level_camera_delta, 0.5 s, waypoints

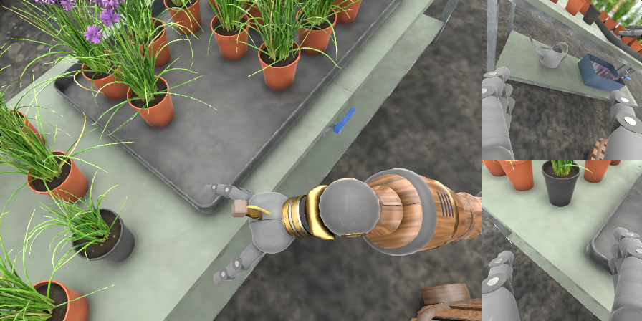R -90 562 157, -81 58 5, -2 -11 99, 126, tips 0 -76 145, 23 74 147, 0 74 146, -23 74 146. L -15 627 -477, -49 34 80, 68 -44 59, 126, tips 0 76 145, 23 -74 147, 0 -74 147, -23 -74 147. Camera 1379, -9 88 46, 100 10 0

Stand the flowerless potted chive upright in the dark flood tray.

R376471503488503506500t500501500i500500500m500501501r500500500 L500500500
